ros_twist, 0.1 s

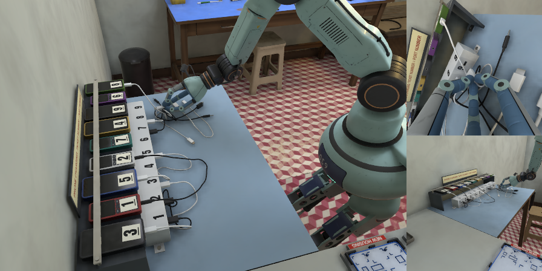R 521 -303 43, 88 1 -47, -47 -1 -88, 3, tips 0 -8 147, 10 3 148, -9 3 147. Base. Camera 615 573 672, -18 -73 -66, -97 25 0

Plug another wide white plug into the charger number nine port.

twist: {linear: {x: 0.048, y: 0.008, z: -0.009}, angular: {x: -0.05, y: -0.03, z: 0.00}}
gripper: {position: 0.003}
thumb: {thumb_x: 0.000, thumb_y: -0.041, thumb_z: -0.008}
index: {index_x: 0.000, index_y: 0.000, index_z: 0.000}
middle: {middle_x: 0.000, middle_y: 0.000, middle_z: 0.000}
cmd_vel: {linear: {x: 0.000, y: 0.000}, angular: {z: 0.00}}
